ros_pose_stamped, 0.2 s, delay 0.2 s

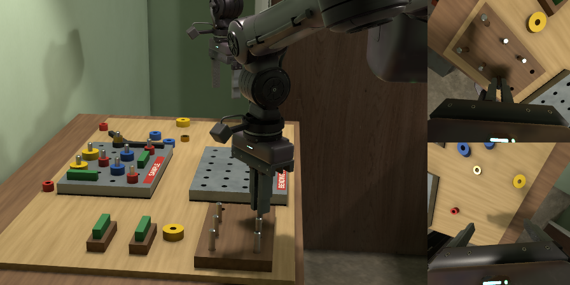R 444 -334 119, 0 0 -100, 50 -87 0, 110. L 330 244 68, 0 0 -100, 63 -78 0, 9. Base. Camera 297 1242 523, 11 -94 -33, -99 -11 0
right_pose: {position: {x: 0.4440, y: -0.3336, z: 0.1193}, orientation: {x: 0.966, y: 0.258, z: -0.001, w: 0.000}}
right_gripper: {position: 0.1100}
left_pose: {position: {x: 0.3297, y: 0.2437, z: 0.0681}, orientation: {x: 0.943, y: 0.332, z: 0.001, w: 0.001}}
left_gripper: {position: 0.0086}
base: {forward: 0.0000, left: 0.0000, turn_left: 0.000}

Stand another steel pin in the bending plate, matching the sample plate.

right_pose: {position: {x: 0.4433, y: -0.3333, z: 0.1197}, orientation: {x: 0.966, y: 0.258, z: -0.001, w: 0.001}}
left_pose: {position: {x: 0.3355, y: 0.2049, z: 0.1051}, orientation: {x: 0.943, y: 0.333, z: 0.001, w: 0.001}}
left_gripper: {position: 0.0000}
base: {forward: 0.0000, left: 0.0001, turn_left: 0.000}
